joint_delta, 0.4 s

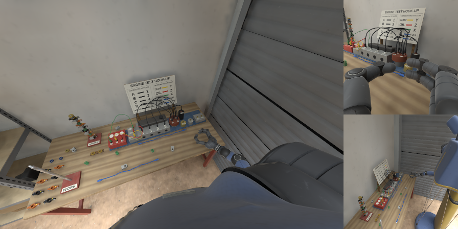R joints -28 19 20 99 -36 23 100, 562 -426 146, 90 43 -4, 43 -90 5, 22, tips 0 -23 159, 15 22 160, -15 22 160. Torso joints 926. Base. Camera 126 -45 1011, 62 -21 -75, -33 -94 -1

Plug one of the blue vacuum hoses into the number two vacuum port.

R501501501495499504501501t500500500i500500500m500500500 B489583500
